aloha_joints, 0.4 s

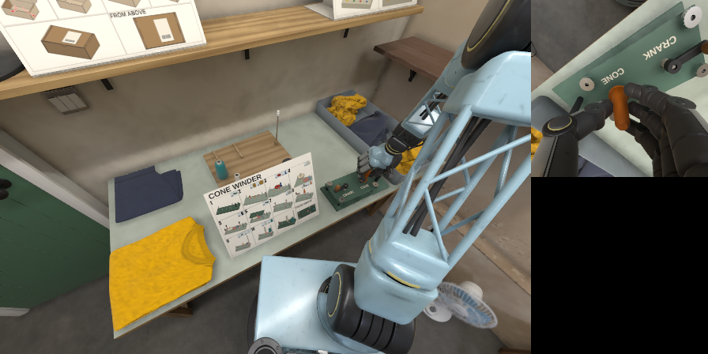R joints 15 24 -11 123 23 30 -128, 585 -196 900, 14 7 -99, 9 99 8, 18, tips 0 -20 176, 30 15 177, 0 21 179, -30 15 177. Torso joints 454. Base. Camera 13 210 1596, 59 5 -81, 9 -100 0
[0.256, 0.422, -0.187, 2.139, 0.397, 0.523, -2.241, 0.12, 0.000, -0.020, 0.176, 0.030, 0.015, 0.177, 0.000, 0.021, 0.179, -0.030, 0.015, 0.177, 0.454, 0.000, 0.000, 0.000]

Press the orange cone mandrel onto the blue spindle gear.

[0.259, 0.428, -0.184, 2.139, 0.400, 0.518, -2.244, 0.02, 0.000, -0.006, 0.171, 0.030, 0.007, 0.175, 0.000, 0.007, 0.174, -0.030, 0.008, 0.175, 0.454, 0.000, 0.000, 0.000]
